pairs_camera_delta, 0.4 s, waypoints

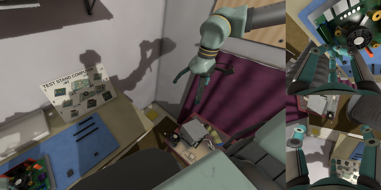R 220 -33 499, 0 70 71, -90 31 -31, 142, tips 0 -82 147, 71 41 147, -71 41 147. L -495 409 448, 12 73 68, -68 -43 59, 0, tips 0 6 145, 6 -5 146, -4 -5 145. Base. Camera 1477, 0 -70 -71

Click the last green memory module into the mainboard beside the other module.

R: position x=+1 y=+0 z=+0 rotation rx=+0.1 ry=+0.0 rz=+0.0 | L: position x=-1 y=+5 z=+3 rotation rx=+0.8 ry=+0.4 rz=-0.4 grip=+32 thumb thumb_x=+0 thumb_y=-24 thumb_z=-16 index index_x=-30 index_y=+19 index_z=-28 middle middle_x=+27 middle_y=+19 middle_z=-26 | base forward=+0 left=+0 turn_left=+0.0
